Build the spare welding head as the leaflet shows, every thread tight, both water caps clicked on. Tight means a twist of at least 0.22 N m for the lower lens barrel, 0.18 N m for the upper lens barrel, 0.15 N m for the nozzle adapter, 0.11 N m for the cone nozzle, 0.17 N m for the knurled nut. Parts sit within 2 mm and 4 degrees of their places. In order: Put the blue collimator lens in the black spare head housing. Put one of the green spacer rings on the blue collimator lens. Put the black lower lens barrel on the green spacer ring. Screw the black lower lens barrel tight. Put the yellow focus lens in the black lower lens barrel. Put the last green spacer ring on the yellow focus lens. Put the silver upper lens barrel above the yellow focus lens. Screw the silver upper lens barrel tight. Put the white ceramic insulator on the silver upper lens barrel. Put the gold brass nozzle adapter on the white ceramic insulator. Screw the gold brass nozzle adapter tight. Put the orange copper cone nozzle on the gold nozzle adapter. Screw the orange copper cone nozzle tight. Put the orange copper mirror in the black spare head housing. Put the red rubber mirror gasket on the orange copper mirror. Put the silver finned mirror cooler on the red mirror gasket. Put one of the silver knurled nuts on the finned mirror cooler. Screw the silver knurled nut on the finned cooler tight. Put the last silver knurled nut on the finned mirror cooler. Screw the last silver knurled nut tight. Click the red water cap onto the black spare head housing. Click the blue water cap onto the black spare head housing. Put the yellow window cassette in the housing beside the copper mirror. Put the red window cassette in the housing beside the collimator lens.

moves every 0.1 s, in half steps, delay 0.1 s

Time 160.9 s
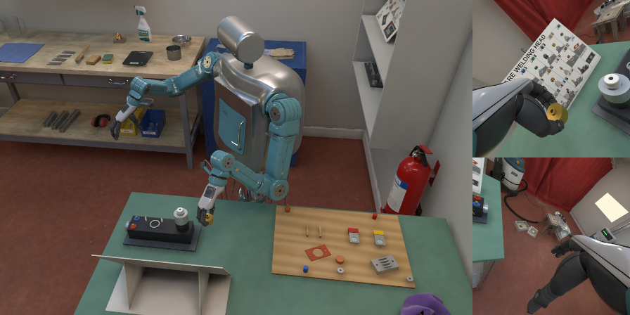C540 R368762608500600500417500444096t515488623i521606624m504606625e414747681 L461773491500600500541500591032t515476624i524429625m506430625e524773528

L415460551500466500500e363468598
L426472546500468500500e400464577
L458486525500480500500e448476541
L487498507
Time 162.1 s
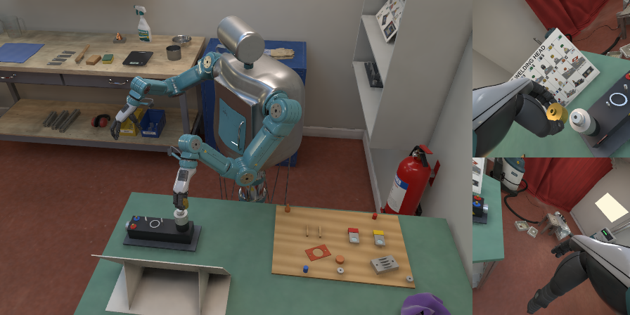C540 R368762608500600500417500444096t515488623i521606624m504606625e414747681 L439768504500600500523500597032t515476624i524429625m506430625e498767543

L483516512500518500500e512504484
L491508505500510500500e507502491
hold
L500498500
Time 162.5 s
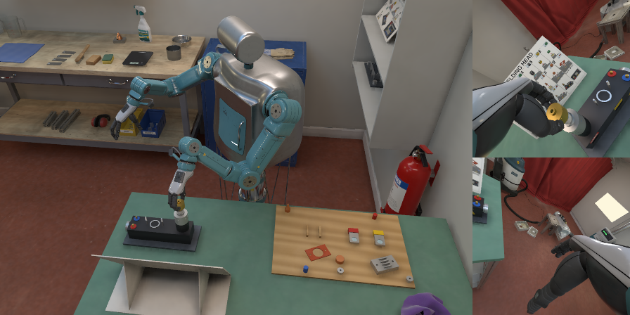C540 R368762608500600500417500444096t515488623i521606624m504606625e414747681 L436771506501600499536500593032t515476624i524429625m506430625e500768540

L500498500502500501500
hold
hold
hold
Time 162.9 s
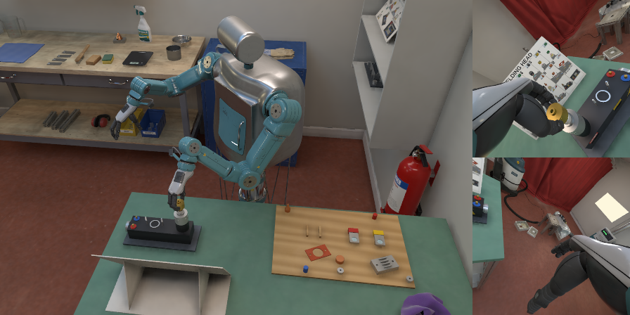C540 R368762608500600500417500444096t515488623i521606624m504606625e414747681 L435771506500600500536500593032t515476624i524429625m506430625e500768540

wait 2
L502514501e511504489
L502528501e522506482
L503532500e521508489
L501526498e516506499
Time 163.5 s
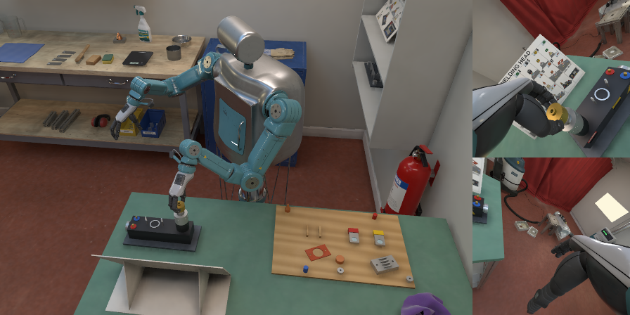C540 R368762608500600500417500444096t515488623i521606624m504606625e414747681 L436775506500600500536500593032t515476624i524429625m506430625e503769538

L499522502e510506503
L500516500
L500508500
hold
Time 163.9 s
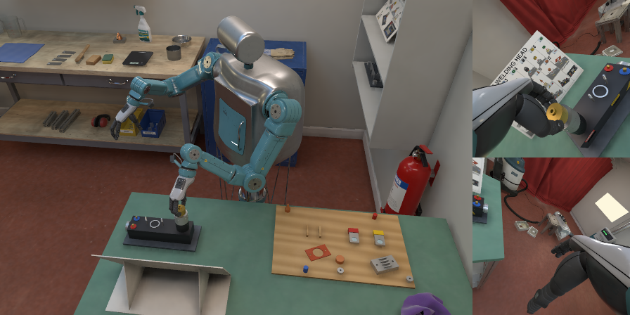C540 R368762608500600500417500444096t515488623i521606624m504606625e414747681 L436779506500600500537500593032t515476624i524429625m506430625e506770538

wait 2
L501502498500522500500
L501502498500548500500e533506467
L500500497500574500500e558496419
L500502497500594500500e569482394
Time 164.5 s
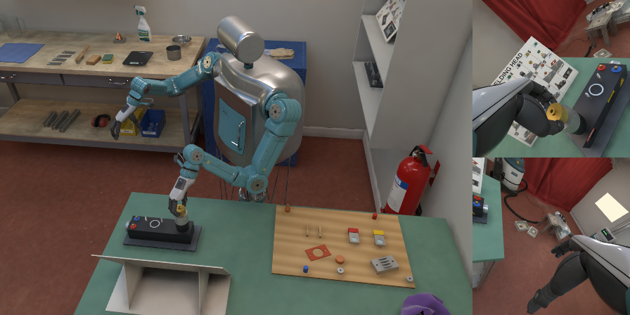C540 R368762608500600500417500444096t515488623i521606624m504606625e414747681 L436779506500600500551500586032t515476624i524429625m506430625e509771535

L501502498501604498500
L500502500501604498500
L500502500503604500500
L500502500503606500500
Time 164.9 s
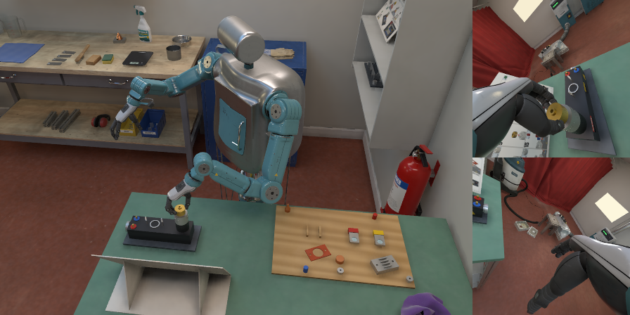C540 R368762608500600500417500444096t515488623i521606624m504606625e414747682 L436779506501600499595499531032t515476624i524429625m506430625e521767516

L500502500502606501500
L500502500502606501500
L500502500503606500500e453456466
L500500500501604498500
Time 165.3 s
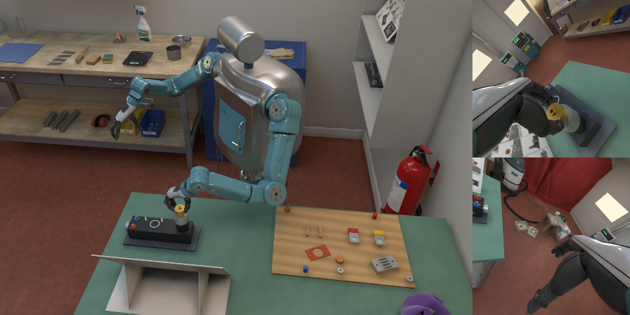C540 R368762608500600500417500444096t515488623i521606624m504606625e414747681 L435779506500600499590499456032t515476624i524429625m506430625e520758504

L500500500501604498500
L500500500500606500500
L499500502500606500500e420426489
L500500503500604500500e424412487
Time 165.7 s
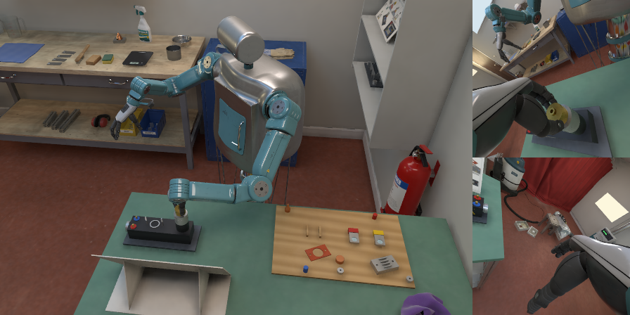C540 R368762608500600500417500444096t515488623i521606624m504606625e414747681 L435779506500600500533499406032t515476624i524429625m506430625e505747500

L500500503500604500500e422408500
L500500500500596500500e425418515
L500500500500560500500
L501500498500522500500
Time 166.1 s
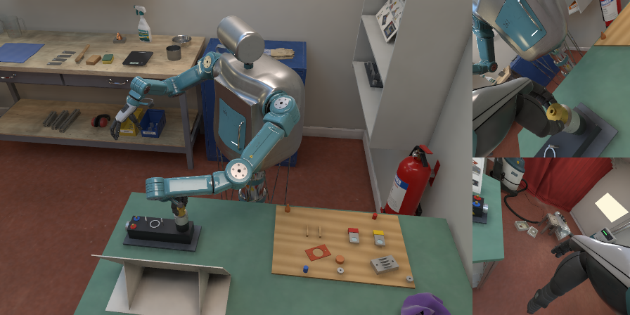C540 R368762608500600500417500444096t515488623i521606624m504606625e414746681 L435779506500600500460500408032t515477624i524429625m506430625e489729500

hold
hold
L500500500498498499500t501484496i499508498m500506498e501494496
L500500500500492500500t500495499i500503499m500502499e506494489
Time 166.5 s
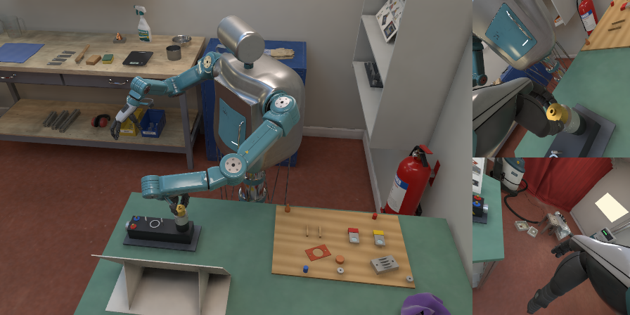C540 R368762608500600500417500444096t515488623i521606624m504606625e414746682 L435779506500600500451500413032t514477624i524429625m506430625e487727501

L503500500500486500500t500501500i500499500m500499500e514496485
L503500500500476500500t501501500i500499500m500499500
L500502500500448500500t501502500i500498500m500498500
L500502500500420500500t501502500i500497500m500498500
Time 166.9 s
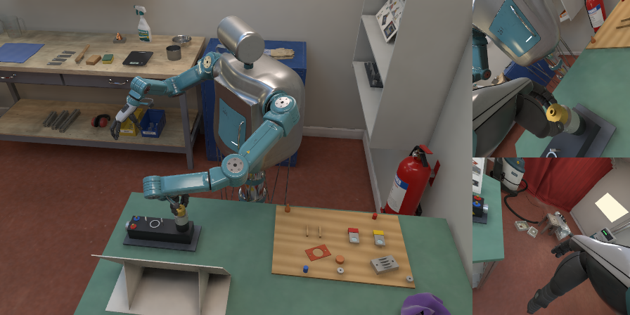C540 R368762608500600500417500444096t515488623i521606624m504606625e414747681 L435779506501600499461500408036t513479624i524428625m506428625e490726499

L501500498499402502500t501502500m500498500e596526451
L501500498500392503500t501502500i500499500
L502500501502388501500
L500498500502388501500
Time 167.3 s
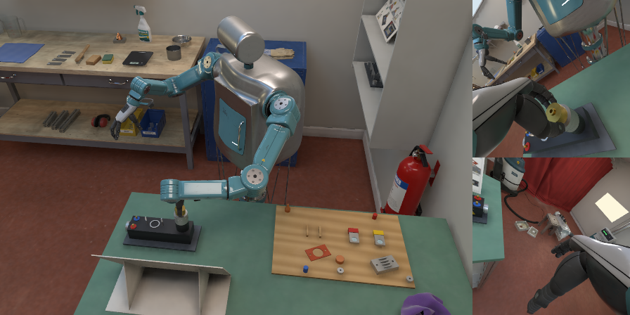C540 R368762608500600500417500444096t515488623i521606624m504606625e414747681 L435780506501600498526498404040t514481624i524426625m506426625e508731490

L500498500500394503500
L500500500500400503500
L499500502500402503500
L499500502500402503500
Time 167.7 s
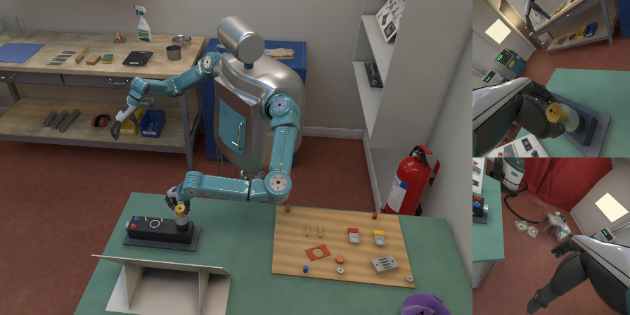C540 R368762608500600500417500444096t515488623i521606624m504606625e414747682 L436780506502600499587498450041t515481624i524426625m506426625e525734485

L500500503500400503500m500499500
L499498502499394502500
L497498500499390502500
L498498499499388502500e439540536
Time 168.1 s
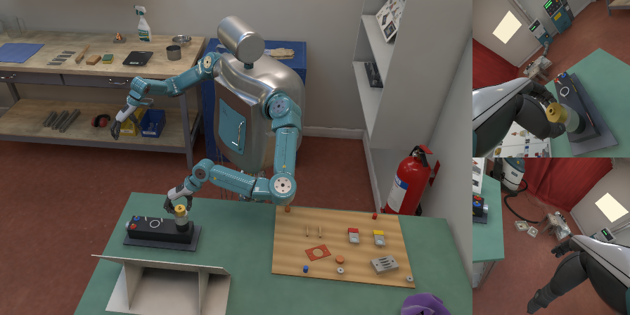C540 R368762608500600500417500444096t515488623i521606624m504606625e414747681 L436780506501600500598499521041t515482624i524426625m506425625e528738487

L498500499500388500500
L498500499498388499500
L502500501498408499500
L500500503498450499500
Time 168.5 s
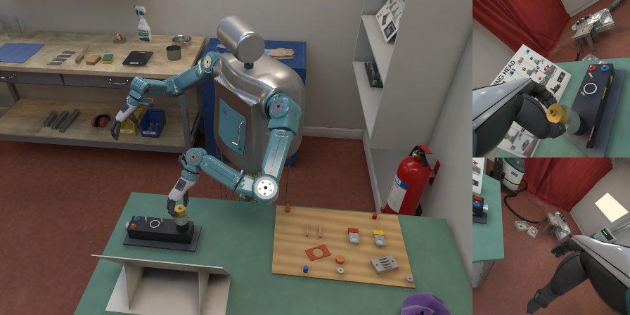C540 R368762608500600500417500444096t515488623i521606624m504606625e414747681 L435779506500600500551500586041t515482624i524426625m506425625e513747496

hold
hold
hold
L499500502498504499500t500495500i500504500m500504500
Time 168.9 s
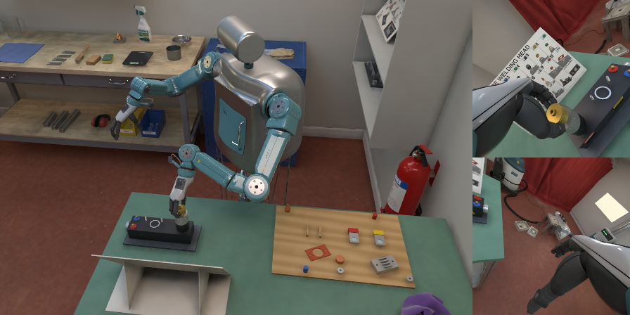C540 R368762608500600500417500444096t515488623i521606624m504606625e414747681 L435779506500600500531500595041t515482624i524426625m506425625e508749500

L499500502500512500500
L500500500500538500500t500495500i500504500m500504500e531486473
L501500498500566500500t500501500i500504500m500504500
L501500498501586498500t500495499i499502500m500501500
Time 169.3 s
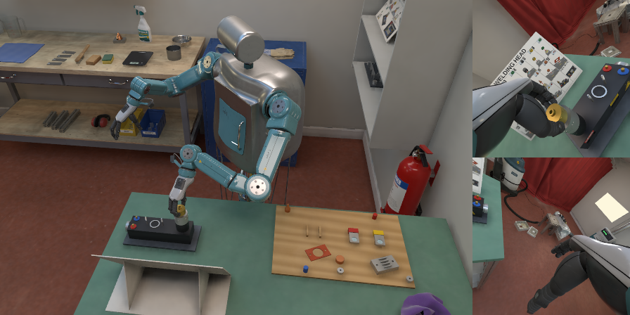C540 R368762608500600500417500444096t515488623i521606624m504606625e414747682 L435779506500600499543500590036t515479625i524429625m506428625e511747498

L503502500501598498500t501487497i499505499m500504499
L502500501503604500500t502478495i499508498m500507497
L502500501503604500500t501479495i499509498m500508497
L500500500502600501500t501480495i499511498m500510497e536454470
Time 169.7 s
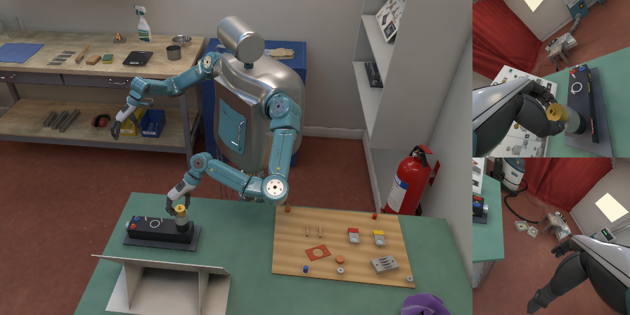C540 R368762608500600500417500444096t515488623i521606624m504606625e414747682 L435780506501600499590499543033t515477624i524429625m506429625e525741489

L500500500502598501500t501480495i498511497
L500500500503598500500
L500500500503598500500
L500500500503598500500
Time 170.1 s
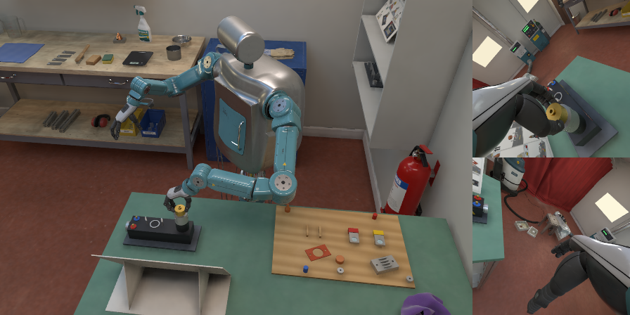C540 R368762608500600500417500444096t515488623i521606624m504606625e414747682 L436780506501600499596499472032t515476624i524430625m506429625e528732484

L500500500500600500500
L500500500500602500500
L500500500500604500500
L500500500500604500500
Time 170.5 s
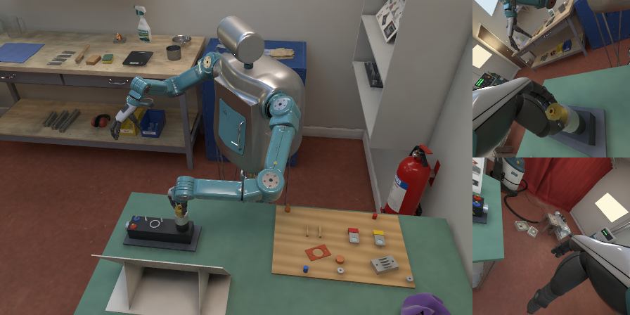C540 R368762608500600500417500444096t515488623i521606624m504606625e414747681 L435780506501600499553499415032t515476624i524430625m506429625e515731487

L500500500500602500500
L500500500498602499500
L502500501498600499500
L502500501498568499500
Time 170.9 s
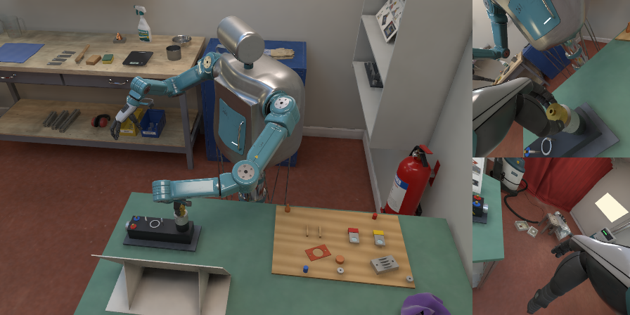C540 R368762608500600500417500444096t515488623i521606624m504606625e414747681 L435780506500600500480500402032t515476624i524430625m506429625e495728495

L500500500498528499500
hold
hold
L502500501500498500500t501482495i499509498m500508497
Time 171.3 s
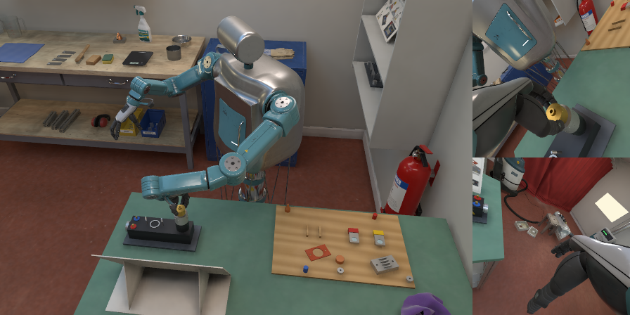C540 R368762608500600500417500444096t515488623i521606624m504606625e414747681 L435780506500600500451500413032t515477624i524430625m506430625e487725500

L502500501500494500500t500493498i500504499m500503499
L500500500500486500500t500501500i500499500m500499500
L500500500500476500500
L500500500500448500500t501501500i499498500m500498500e545510469
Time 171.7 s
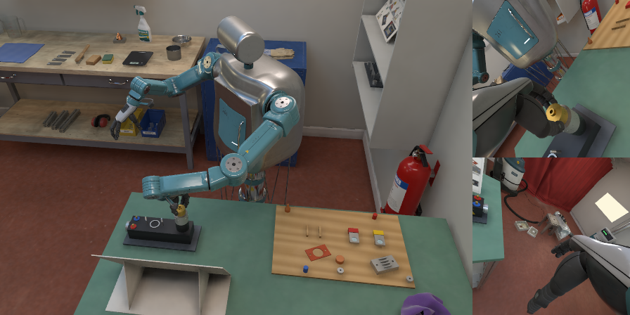C540 R368762608500600500417500444096t515488623i521606624m504606625e414747681 L435780506500600500456500410034t514478624i524430625m506429625e488726499

L500500500500420500500t501501500i500498500m500498500
L501500498500400500500t501502500i500497500m500497500
L501500498499392502500i500498500
L501500498499388502500i500499500e609516461
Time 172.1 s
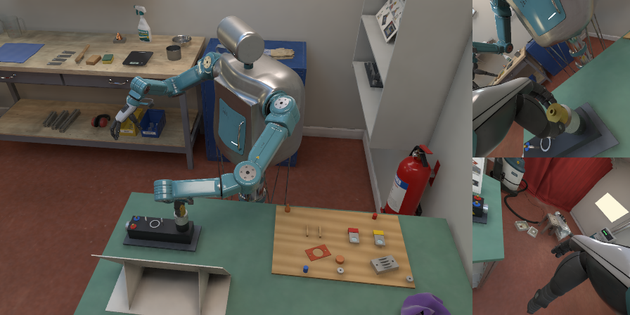C540 R368762608500600500417500444096t515488623i521606624m504606625e414747682 L435780506501600499506499400039t515480624i524427625m506427625e502730492

L500500500502388501500
L500500500502392501500
L500500500500396503500
L502500501500400503500e551510497
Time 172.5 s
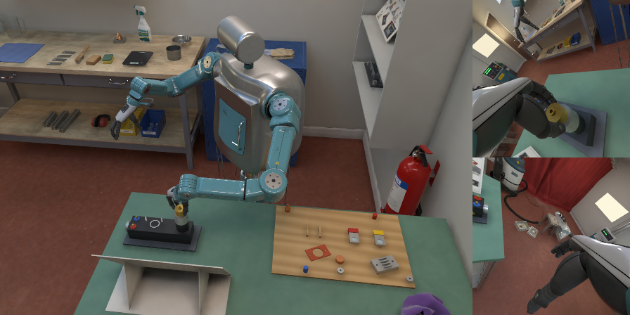C540 R368762608500600500417500444096t515488623i521606624m504606625e414747682 L435780506502600499577498436041t515481624i524426625m506426625e522732485

L500500503500402503500i500499500
L499498502499400502500
L499498502499394502500
L497500500499388502500
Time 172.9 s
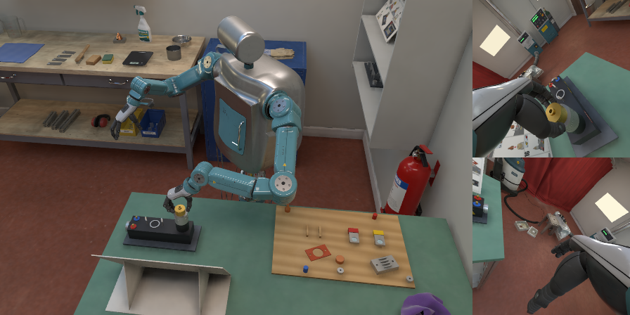C540 R368762608500600500417500444096t515488623i521606624m504606625e414747682 L436780506501600499600499503041t515481624i524425625m506426625e529735486

L498500499499386502500
L498500499499388502500
L500500500498388499500
L502500501498412499500
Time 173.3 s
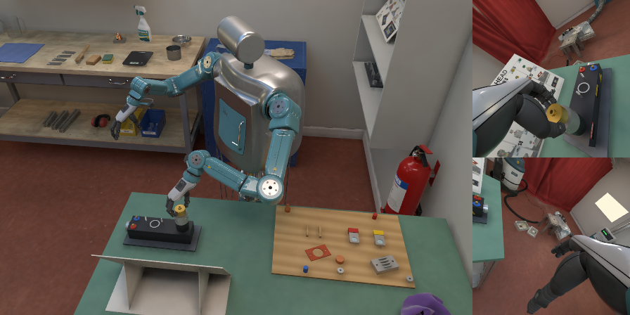C540 R368762608500600500417500444096t515488623i521606624m504606625e414747681 L435780506500600500566500575041t515481624i524425625m506426625e517745493

L500500503498456499500
L502502501
L501502498500498497500
hold
